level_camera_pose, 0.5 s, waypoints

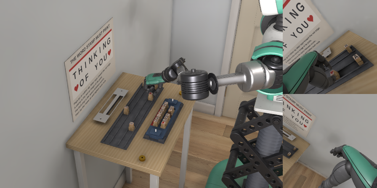R 243 661 1635, 0 100 0, -93 0 38, 96, tips 15 -12 123, 21 106 124, 4 106 125, -13 107 122, -28 104 102. L 45 1049 1405, -16 99 6, 91 17 -38, 10, tips 15 -29 124, 15 -65 126, 6 -43 74, -10 -40 66, -21 -39 60. Base. Camera 1939, 0 60 80, 100 0 0
R561665659500600500407500538096t500500500i500500500m500500500r500500500l500500500 L511762601484599506591517462010t500500500i500500500m500500500r500500500l500500500 B500500500

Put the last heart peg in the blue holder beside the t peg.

L511764601484598506591517462004t500496500i501504500
